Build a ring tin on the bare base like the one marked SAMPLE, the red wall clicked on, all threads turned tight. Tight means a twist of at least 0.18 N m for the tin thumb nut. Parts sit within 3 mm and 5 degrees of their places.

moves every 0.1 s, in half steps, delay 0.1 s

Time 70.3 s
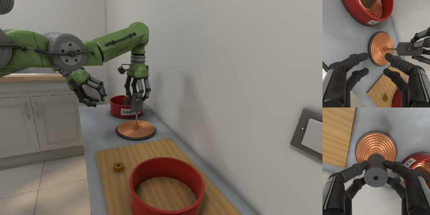C522 R477565439500600500429500570027t519478646i518521646m482522646r482478646e432516377 L437568435563575521578438488032t518524646i518476646m482476646r482524646e324540407

R499558496
R499562496
R498556498t500516494i500477491m500476491r500525490
R497544497t500518493i500474489m500473489r500528488
R498530498t500520492i500471487m500470487r500531486
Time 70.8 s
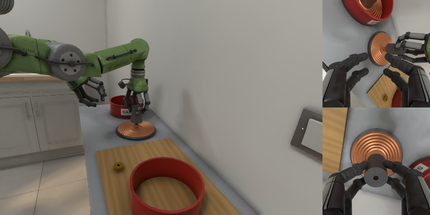C522 R477580439500600499429500570027t519478646i518521646m482522646r482478646e432522377 L437568435563575521578438488032t518524646i518476646m482476646r482524646e324540407

R498522498t499519492i500473488m500472488r500529487
R498522498t499514495i501479492m501478492r501523491
R498520498
R498518498
hold
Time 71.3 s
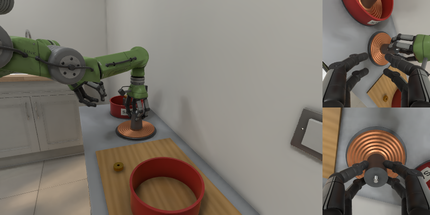C522 R477587439500600500429500570027t519478646i518521646m482522646r482478646e432524376 L437568435563575521578438488032t518524646i518476646m482476646r482524646e324540407

R498502498
hold
hold
R499500496498500500500t500507498i500489497m500488497r500512497
Rt500499500i500499500m500499500r500501500
R498502498i500501500m500501500r500499500
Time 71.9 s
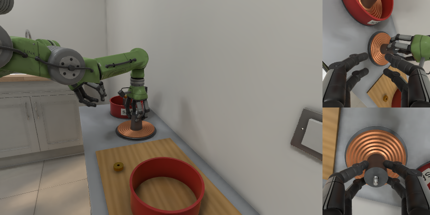C522 R477588439501600499429501570027t519478646i518521646m482522646r482478646e432524377 L437568435563575521578438488032t518524646i518476646m482476646r482524646e324540407

R498500498t500499500i500501500m500502500r500499500
R498484498t500499500i500502500m500502500r500499500
R498462498t500498500i500502500m500502500r500498500
R501430496t500495500i500506500m500505500r500495500
R503410488i500505500m500504500r500496500
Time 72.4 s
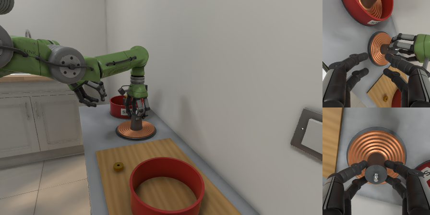C522 R477584439501600499429501570033t519475646i518524647m482525647r482475647e432523377 L437568435563575521578438488032t518524646i518476646m482476646r482524646e324540407

R516422456502500502500
R528454420503500505500t499499500
R540482398505498505500
R545498391505498505500
R543504391505500507500
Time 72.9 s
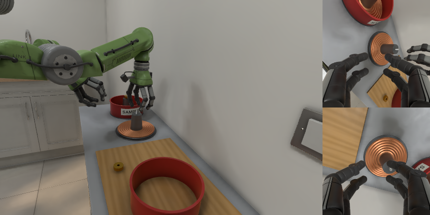C522 R483569425499600502428498570042t518471646i518529647m482529647r482471647e434524368 L437568435563575521578438488032t518524646i518476646m482476646r482524646e324540407

R543506391503500507500
R543506393503498505500
R540506394503498505500
R540504394505500505500
R540504394505500505500
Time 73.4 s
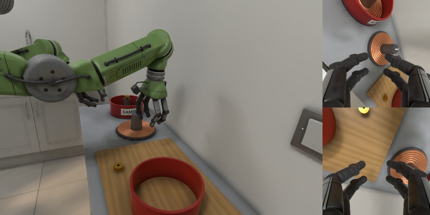C522 R495571397493600506428491569042t518471646i518529647m482529647r482471647e437528351 L437568435563575521578438488032t518524646i518476646m482476646r482524646e324540407

R543506393503498505500
R543506393503498505500
R542506395503500505500
R540506396503500505500
R540504396505500505500
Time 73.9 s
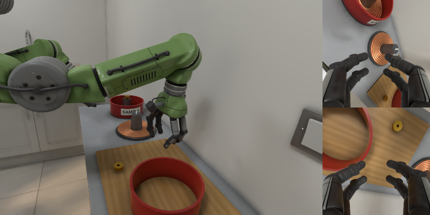C522 R507573369488599511428484568042t518471646i518529647m482529647r482471647e443527338 L437568435563575521578438488032t518524646i518476646m482476646r482524646e324540407

R542504395505498505500
R542504395503498503500
R540504396503500503500
R540506398503500503500
R538506406503500503500
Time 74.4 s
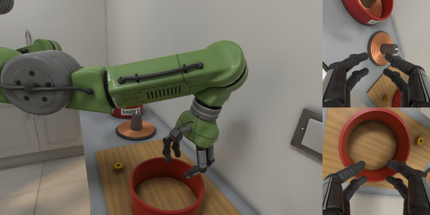C522 R519574341483597516429477566042t518471646i518529647m482529647r482471647e453522325 L437568435563575521578438488032t518524646i518476646m482476646r482524646e324540407

R525514434502500502500
R512518464
R503514486
hold
hold
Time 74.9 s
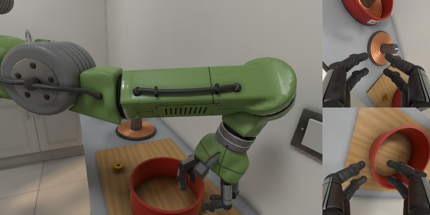C522 R525578326481597517429474565042t518471646i518529647m482529647r482471647e460518318 L437568434563575522578439488032t518524646i518476646m482476646r482524646e324540407

hold
hold
hold
R498498502
hold
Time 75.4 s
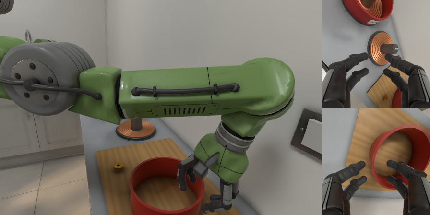C522 R525578326481597517429475566042t518471646i518529647m482529647r482471647e460518318 L437568435563575522578439488032t518524646i518476646m482476646r482524646e324540407

hold
hold
R496512501t500504500i500495500m500495500r500506500
R496526501
R498538502502500500500t500504500i500495500m500495500
R500542500t500504500i500495500m500495500r500506500
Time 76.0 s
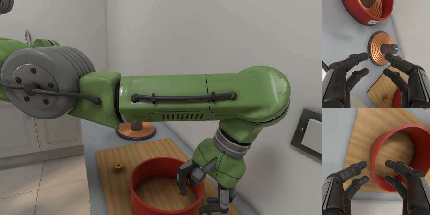C522 R525582326481597517429474565035t518474646i518525647m482525647r482476647e460520318 L437568435563575521578438488032t518524646i518476646m482476646r482524646e324540407

R498536500t500504500i500495500m500495500r500506500
R498522500t500504500i500495500m500495500r500506500
Rt500504500i500495500m500495500r500506500
R496502501t500504500i500495500m500495500r500506500
Rt500504501i500495500m500495500r500506500
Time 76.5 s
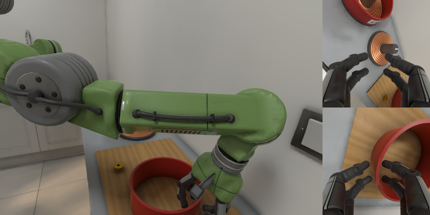C522 R525589326481596518429474565022t518480646i518519647m482518647r482484647e460522318 L437568435563575522578438488032t518524646i518476646m482476646r482524646e324540407

Rt500504501i500495500m500495500r500506500
Rt500505500i500495500m500494500r500506500
R498498500t500506500i500495500m500494500r500506500
Rt500506500i500495500m500494500r500503500
Rt500505500i500495500m500494500r500501499
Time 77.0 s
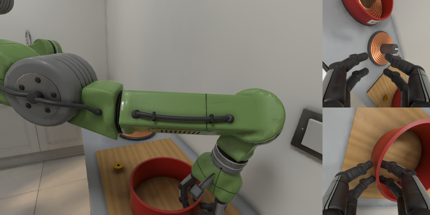C522 R525589326481597518429474565008t518487647i518512647m482511647r482491648e460522318 L437568435563575522578439488032t518524646i518476646m482476646r482524646e324540407

Rt500506500i500495500m500499500
Rt500506500i500497500
Rt500517491i500476487m500474486r500527486
Rt500532476i500456464m500453462r500546464
R498496502t500541462i500447441m500445440r500553444
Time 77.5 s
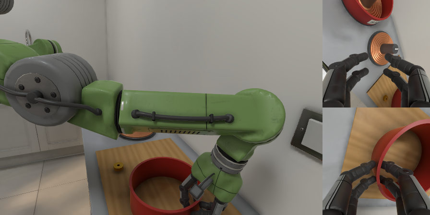C522 R525589326481597518429474565000t518493647i518508647m482509647r482494646e460522318 L437568435563575521578438488032t518524646i518476646m482476646r482524646e324540407

R497486505t500539465i500447443m500446441r500552446
R493472515t500538468
R485454538
R478440561
R474432578
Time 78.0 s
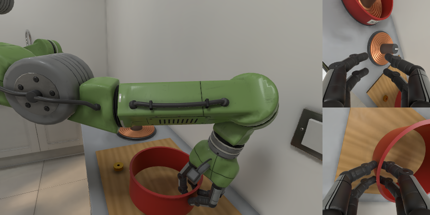C522 R524583332482597518429475565000t519495645i518508646m482508646r482494645e458522320 L437568434562575522578439488032t518524646i518476646m482476646r482524646e324540407

R472432586
R469436591
R468444595e486472542 Le502502500
R467452599
R467458601
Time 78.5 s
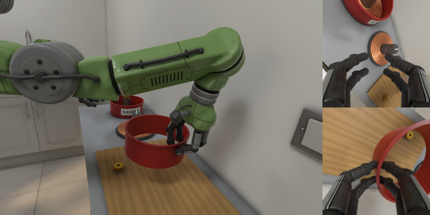C522 R516567355482597517429475566000t519495645i518508646m482508646r482494645e453519330 L437568435563575522578438488032t518524646i518476646m482476646r482524646e324540407

R466468603
R466476605
R465486607502498502500
R466494605
R466500605
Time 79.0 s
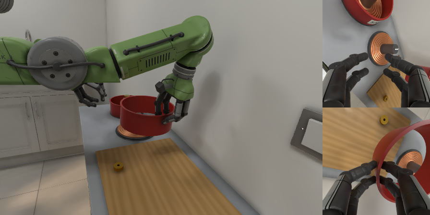C522 R507561383481597517428475565000t519495645i518508646m482508646r482494645e449517343 L437568435563575522578438488032t518524646i518476646m482476646r482524646e324540407

R466506605t499536469i500447443r500551446
R464510605
R464514603
R468528597502498498500
R471544590
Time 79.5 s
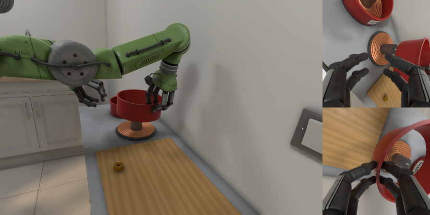C522 R498564412480597516428475565000t518495645i518508646m482508646r482494645e448519357 L437568435563575522578438488032t518524646i518476646m482476646r482524646e324540407

R480564563
R488576534
R493566511
R498544500
R501522496
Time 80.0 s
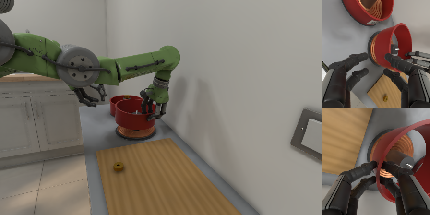C522 R494581425481597516427475564000t518495645i518508646m482507646r482494645e446522365 L437568435563575521578438488032t518524646i518476646m482476646r482524646e324540407

hold
hold
hold
hold
R499496496502500502500
R499496494t500536471
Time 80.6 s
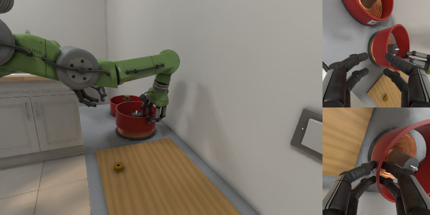C522 R494583424481597517428475564000t518495645i518508646m482507646r482494645e446523365 L437568435563575521578438488032t518524646i518476646m482476646r482524646e324540407

hold
hold
hold
R497504497500500498500 L506506501
R497512497501500496500 L518516504e526528502
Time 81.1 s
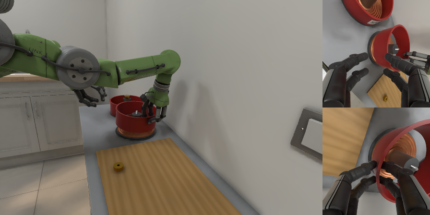C522 R494583424480597517428474564000t519495645i518508646m482507646r482494645e446523365 L437568435563575521578438488032t518524646i518476646m482476646r482524646e324540407

R497516497499500494500e492508498 L537534510e544548504
R497516497499500494500e490500500 L550548515e554548506
R498514498499500496500 L555556519e554532506
R497518495 L547560517
R498510498 L536550512
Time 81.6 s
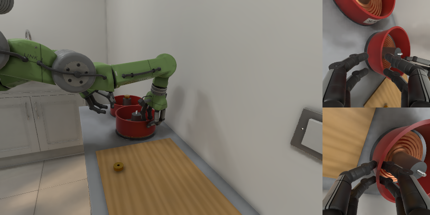C522 R494588424485598516427479564000t519495645i518508646m482507646r482494645e444525364 L447578439562575521578439488032t518524646i518476646m482476646r482524646e335549408

R497508497 L523540505
L516532504
L512522503
L506510501
hold
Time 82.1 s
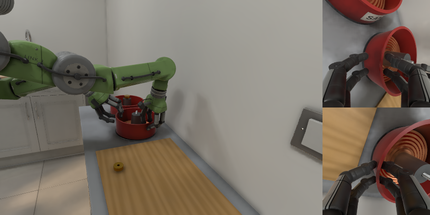C522 R494590423486598515427479564000t519495645i518508646m482507646r482494645e443526364 L454589441562575522578439488032t518524646i518476646m482476646r482524646e341556410

hold
hold
Rt499536471i501448442r501551445
L498500498
Re504494501 L498502498t500496500i500505500m500505500r500495500e506514501
R498500498 L498502498
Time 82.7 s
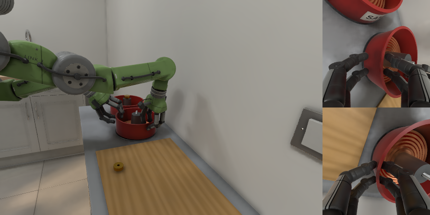C522 R494590423486598515427479565000t518495645i518508646m482507646r482494645e443526364 L455589441562575522578438488032t518524646i518476646m482476646r482524646e342557410

Lt500496500
Lt500496500i500505500m500505500r500495500
Lt500496500i500505500m500505500r500495500
Lt500496500
Lt500496500i500505500m500499500r500495500
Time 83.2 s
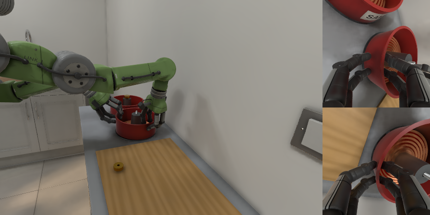C522 R494590423486598515426479564000t518495645i518508646m482507646r482494645e444526364 L455590441563575521578438488019t518518646i518483646m482483647r482517646e342558410

Lt500496500i500505500m500499500r500495500
Lt500501500i500505500r500495500
Li500505500r500495500
Li500505500r500495500
Li500505500r500495500
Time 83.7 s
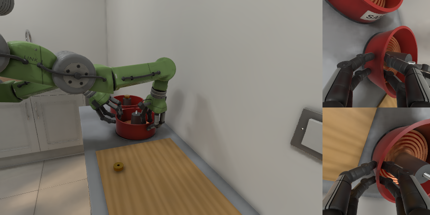C522 R494590423486598515426479564000t518495645i518508646m482507646r482494645e444526364 L455590441563575521578438488011t518516647i518490647m482482647r482510647e342558410

R496500499 L500500498i500501500m500501500r500497500
R496504499 L500504498t500493498i500509496m500510497r500492496
R496508499t499536472i501448442m501447441r501551445 L502510498r500493496
R496514499 L504512499m500509497r500493496
R496520499 L504512499t500494498i500510496m500509497r500492496
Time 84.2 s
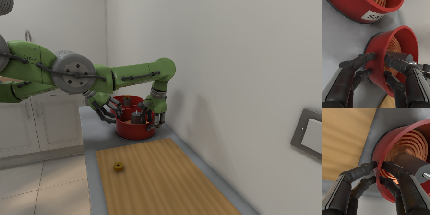C522 R494590424486598516427479565000t518495645i518508646m482508646r482494645e444526364 L455591441562575522578439488008t518515646i518492647m482485646r482506646e342559410

R496522499 L506514499t500493497i500511495m500510496r500490495
Lt500492497i500512495m500510496r500489495
L506508499t500491496i500513494m500511496r500487494
R496514499 L506502499t500490496i500514493m500512495r500486493
R497504497t500538467i500448446m500447443r500551446 L502492498t500489496i500515493m500513495r500485492
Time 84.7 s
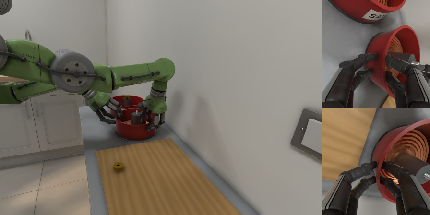C522 R494591424487598516426479564000t518495645i518508645m482508646r482494645e444525365 L454592441562575522578439488006t518515646i518493646m482487645r482507646e343560410

R497496497 L502488498t500489495i500516492m500515494r500484491
R497492497 L502486498t500488495i500518491m500516493r500483491
R495492497 L499486496t500487495i500519490m500518492r500482490
R493492496 Lt500487494i500521489m500519491r500481489
Lt500486494i500522488m500521491r500480489
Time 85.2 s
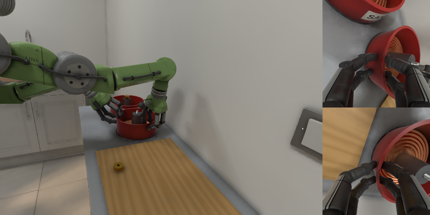C522 R495590424486598515426479565000t519495645i518508646m482507646r482494645e443526364 L455591442561576522579440488006t518515646i518493646m482486645r482506646e343560410

Lt500485493i500523487m500522490r500479488
Lt501484493i500524486m500523489r500478487
Li500525485m500524488r500477486e502506500
R498500498t500522486i500466478m500465477r500533478 L503498497500500498500t501483492i500526485m500525487r500476485
R497504497t500499500i500499500m500499500r500501500 L503502497500500502500t500482492i500527484m500526487r500475485
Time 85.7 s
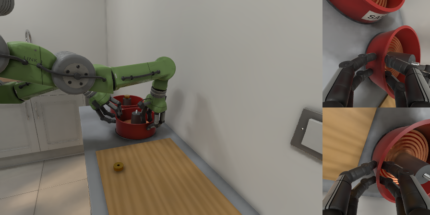C522 R494590424486598515426479564000t519495645i518508646m482508646r482494645e443526364 L455591442561576522579440488005t518514646i518493646m482486645r482506646e343560410

R497504497i500501500m500501500r500499500 L501502496500500502500t500481491i500528483m500527486r500474484
R497502497500500500500t500499500i500501500m500502500r500499500 Li500529482m500529485r500473483
Rt500500499i500501499m500501499r500499499 Li500530481m500529484
Rt500499499i500502499m500502499r500499499 Lt500483492i500527484m500526487r500475485
R497494497t500491500i500509500m500510500r500491500 Lt500484493i500526485m500524488r500477486
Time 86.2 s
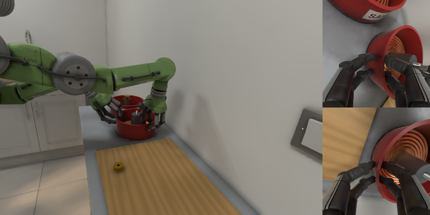C522 R494591424486598515426479565002t519492645i518510646m482510647r482491646e443527364 L455592442558578522581443488004t518513645i518493646m482487645r482505645e345561411

R497480497t500482501i500515500m500515500r500482501 Lt500485493i500525486m500523489r500478487
R498464498t500477501i500518501m500518501r500477501 Lt501486494i500524487m500522490r500479488
R499452496t500486501m500513500r500485501 Li500523487
R492452482500488498500r500493500 Lt501487494m500521490r500480489
R480462461501464496500
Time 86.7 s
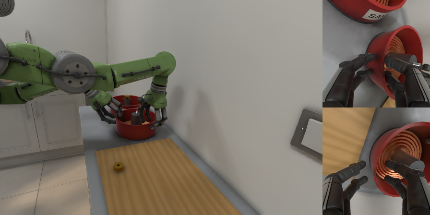C522 R494584424486598516426479564041t519470646i518527646m482527647r482471646e443525364 L455592441558578522581443488004t518513646i518493646m482487645r482505646e345561411

R469478440499442494500 Lt500487494
R462496426500426490500 Lr500481489
R455510416500418490500
R454514412500416490500
R454516412498416489500
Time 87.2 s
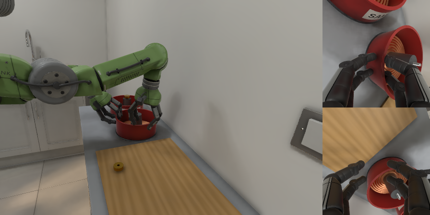C522 R486580408487599509403486518044t519470646i518530647m482530646r482470646e434531355 L455592441558578522581443488004t518513646i518493646m482487645r482506646e345561411

R454516412498414489500
R454516412498414489500
R454514412498416489500e431502441 Le496498499
R455516416498416489500
R459516419498418489500
